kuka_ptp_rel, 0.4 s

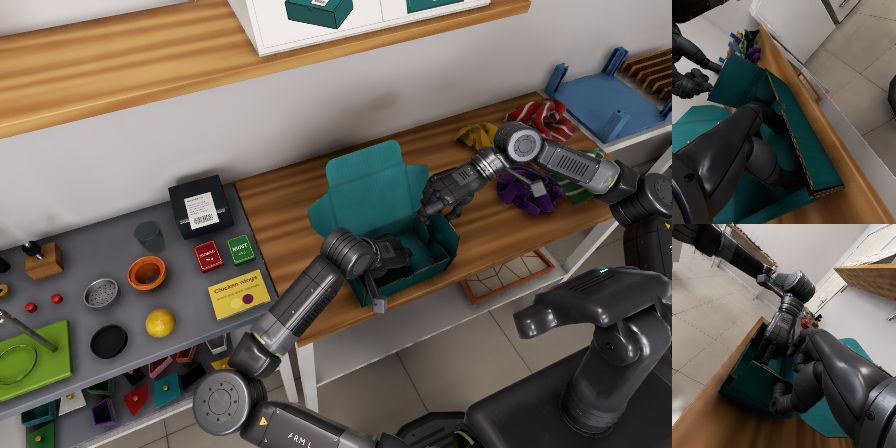R joints 112 41 -76 96 131 -62 -38, 491 -33 121, -1 32 -95, -3 95 32, 29, tips 16 16 107, 16 77 107, 6 44 74, -10 40 66, -22 39 60. L joints 97 47 -68 115 97 -68 -25, 477 83 18, 22 -2 -98, -3 100 -3, 71, tips 13 -3 124, 23 -89 125, 6 -88 125, -10 -41 65, -22 -39 58. Torso joints 132. Base. Camera 96 376 833, 54 -25 -81, -40 -92 1

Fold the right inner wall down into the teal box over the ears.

R: PTP_REL {A1 -10.71, A2 11.19, A3 7.83, A4 0.54, A5 12.65, A6 0.28, A7 -14.58}
R: GRIP(28.6)
R: SET_thumb({thumb_x 0.6, thumb_y 1.0, thumb_z -0.1})
L: PTP_REL {A1 0.15, A2 -0.01, A3 0.08, A4 0.04, A5 0.06, A6 -0.09, A7 0.08}
L: GRIP(56.1)
